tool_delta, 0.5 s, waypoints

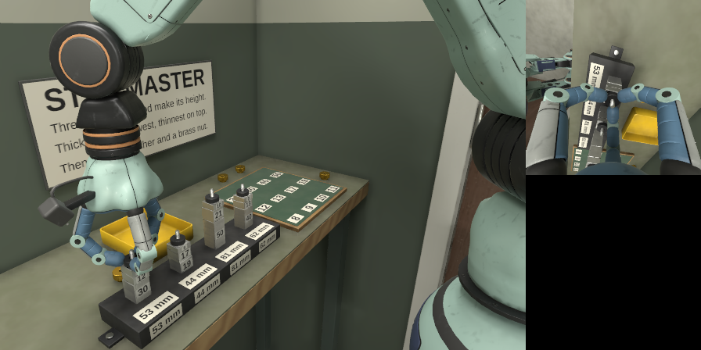R -171 283 391, 0 100 -3, -64 2 77, 18, tips 0 -18 133, 14 7 132, -15 8 132. Base. Camera 354, 0 38 92, 100 1 0

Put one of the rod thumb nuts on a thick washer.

R500500501500500500515t500494500i507505500m495504500 B500500500
